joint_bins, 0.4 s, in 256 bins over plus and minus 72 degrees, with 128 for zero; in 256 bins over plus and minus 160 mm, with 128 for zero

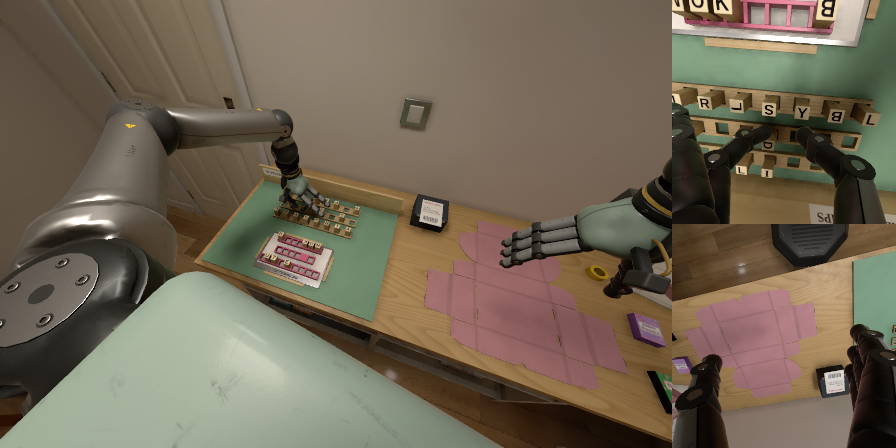R joints 144 41 -124 123 -73 35 75, 437 -211 375, 0 0 -100, 0 100 0, 126, tips 0 -75 145, 23 74 147, 0 74 147, -23 74 147. L joints 89 56 -109 81 -68 7 33, 548 413 93, 0 -9 -100, -14 99 -8, 24, tips 0 21 145, 23 -97 134, 0 -20 147, -23 -102 129. Torso joints 795. Base. Head 28 53. Camera 121 36 713, 53 28 -80, 47 -88 0

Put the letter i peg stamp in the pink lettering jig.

128 128 128 128 128 128 128 255 128 128 128 128 128 128 128 128 128 128 128 128 124 101 127 83 129 142 114 49 128 128 128 128 128 128 128 128 128 128 128 128 128 128 128 128 128 128
